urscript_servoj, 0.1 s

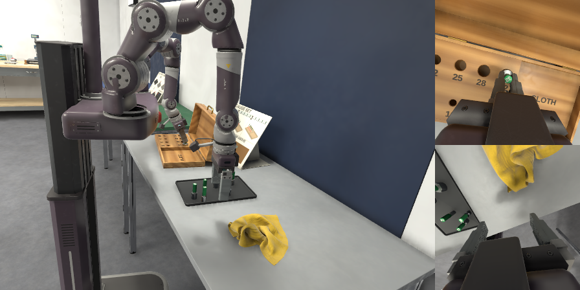R joints 16 28 38 110 1 5 -18, 338 -266 152, -1 0 -100, 1 -100 0, 94. L joints 57 50 38 98 -39 -30 -10, 311 442 64, 42 6 -91, 15 -99 0, 15. Torso joints 896. Base. Camera 128 -992 562, 24 91 -34, 97 -22 9
servoj([0.2772, 0.4856, 0.6595, 1.9184, 0.0238, 0.0831, -0.3097]) # right
rq_move(0) # right
servoj([0.9867, 0.8775, 0.6629, 1.7157, -0.6856, -0.5175, -0.1713]) # left
rq_move(214) # left
set_torso([0.896])
set_base([0.000, 0.000, 0.0000])

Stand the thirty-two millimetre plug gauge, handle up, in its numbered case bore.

servoj([0.2775, 0.4863, 0.6593, 1.9175, 0.0236, 0.0837, -0.3097]) # right
servoj([0.9869, 0.8934, 0.6628, 1.7033, -0.6890, -0.5212, -0.1682]) # left
rq_move(255) # left
set_base([0.000, 0.000, -0.0001])
